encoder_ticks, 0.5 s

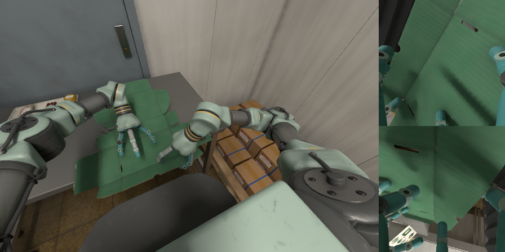R joints 54 46 -61 139 -140 93 78, 363 -81 49, 16 50 -85, -93 36 4, 79, tips 0 -45 147, 45 27 146, -38 23 147. L joints 85 4 -101 50 -106 135 59, 459 30 43, -66 -1 -75, 35 88 -32, 142, tips 0 81 147, 71 -40 146, -70 -43 146. Torso joints 293. Base. Camera 93 -35 527, 61 -28 -75, -42 -91 0
2658,2566,1357,3631,456,3109,2932,79,0,-45,147,45,27,146,-38,23,147,3011,2090,898,2614,838,3580,2723,142,0,81,147,71,-40,146,-70,-43,146,293,0,0,2048

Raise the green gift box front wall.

2810,2467,1332,3413,495,3307,3005,63,0,-46,147,33,18,146,-39,23,147,2998,2090,898,2618,835,3567,2718,142,0,84,146,71,-41,146,-75,-37,146,293,0,0,2048
